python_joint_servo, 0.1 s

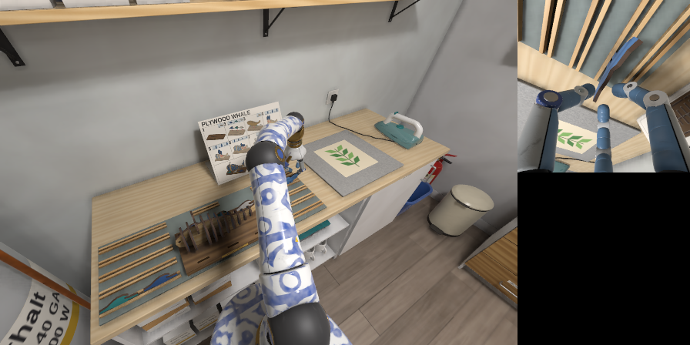R joints 14 61 -46 59 35 66 -52, 555 -391 92, 0 -17 -99, 100 0 0, 27, tips 0 -21 147, 19 10 146, -19 10 146. Torso joints 520. Base. Camera 12 110 730, 64 -36 -68, -50 -87 0
arm.servo_j([0.250, 1.066, -0.810, 1.036, 0.610, 1.155, -0.914])
arm.gripper.move(0.027)
arm.move_thumb(0.000, -0.021, 0.147)
arm.move_index(0.019, 0.010, 0.146)
arm.move_middle(-0.019, 0.010, 0.146)
torso.move(0.520)
base.move(0.000, 0.000, 0.000)

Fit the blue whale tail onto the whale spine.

arm.servo_j([0.253, 1.090, -0.795, 1.045, 0.617, 1.122, -0.914])
arm.gripper.move(0.017)
arm.move_thumb(0.000, -0.017, 0.147)
arm.move_index(0.015, 0.009, 0.146)
arm.move_middle(-0.015, 0.008, 0.146)
